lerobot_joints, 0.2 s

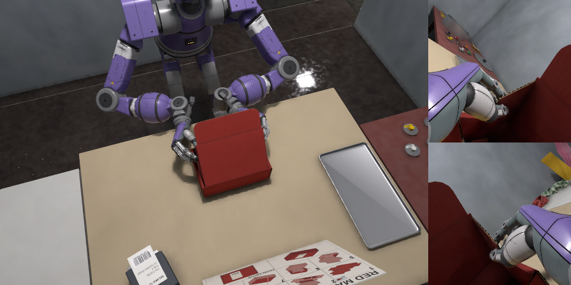R joints 66 39 -59 120 -41 -73 152, 599 -115 920, 88 45 -15, 48 -83 28, 5, tips 18 37 124, 23 61 126, 3 54 126, -12 46 120. L joints 86 29 -80 113 -35 -108 169, 596 109 920, 98 -16 -9, -17 -98 -10, 0, tips 17 -40 124, 25 -54 126, 4 -52 125, -12 -48 120. Torso joints 318. Base. Camera 1133 -188 1889, -50 13 -86, 27 96 -2
{"right_j1.pos": 66.4, "right_j2.pos": 39.4, "right_j3.pos": -58.9, "right_j4.pos": 120.2, "right_j5.pos": -41.2, "right_j6.pos": -72.6, "right_j7.pos": 151.8, "right_grip.pos": 6, "right_thumb_x.pos": 18.0, "right_thumb_y.pos": 37.0, "right_thumb_z.pos": 124.4, "right_index_x.pos": 23.4, "right_index_y.pos": 60.8, "right_index_z.pos": 126.4, "right_middle_x.pos": 2.9, "right_middle_y.pos": 54.0, "right_middle_z.pos": 126.2, "right_ring_x.pos": -11.7, "right_ring_y.pos": 46.4, "right_ring_z.pos": 120.2, "left_j1.pos": 85.6, "left_j2.pos": 29.0, "left_j3.pos": -80.4, "left_j4.pos": 113.1, "left_j5.pos": -34.7, "left_j6.pos": -107.8, "left_j7.pos": 168.6, "left_grip.pos": 0, "left_thumb_x.pos": 17.3, "left_thumb_y.pos": -40.3, "left_thumb_z.pos": 124.2, "left_index_x.pos": 25.1, "left_index_y.pos": -53.6, "left_index_z.pos": 125.5, "left_middle_x.pos": 4.1, "left_middle_y.pos": -52.0, "left_middle_z.pos": 124.8, "left_ring_x.pos": -12.1, "left_ring_y.pos": -47.7, "left_ring_z.pos": 119.9, "t1.pos": 317.8, "forward.pos": 0.0, "left.pos": 0.0, "turn_left.pos": 0.0}

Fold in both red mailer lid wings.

{"right_j1.pos": 66.6, "right_j2.pos": 39.7, "right_j3.pos": -58.9, "right_j4.pos": 120.1, "right_j5.pos": -40.5, "right_j6.pos": -72.0, "right_j7.pos": 151.5, "right_grip.pos": 15, "right_thumb_x.pos": 17.5, "right_thumb_y.pos": 29.4, "right_thumb_z.pos": 123.9, "right_index_x.pos": 24.0, "right_index_y.pos": 64.8, "right_index_z.pos": 125.4, "right_middle_x.pos": 2.9, "right_middle_y.pos": 61.5, "right_middle_z.pos": 125.7, "right_ring_x.pos": -11.7, "right_ring_y.pos": 55.0, "right_ring_z.pos": 120.7, "left_j1.pos": 85.6, "left_j2.pos": 28.8, "left_j3.pos": -80.4, "left_j4.pos": 112.8, "left_j5.pos": -34.3, "left_j6.pos": -107.7, "left_j7.pos": 168.2, "left_grip.pos": 0, "left_thumb_x.pos": 12.7, "left_thumb_y.pos": -62.3, "left_thumb_z.pos": 114.5, "left_index_x.pos": 19.7, "left_index_y.pos": -37.1, "left_index_z.pos": 118.5, "left_middle_x.pos": 4.3, "left_middle_y.pos": -47.4, "left_middle_z.pos": 122.6, "left_ring_x.pos": -11.6, "left_ring_y.pos": -47.2, "left_ring_z.pos": 119.8, "t1.pos": 317.8, "forward.pos": 0.1, "left.pos": 0.1, "turn_left.pos": 0.0}
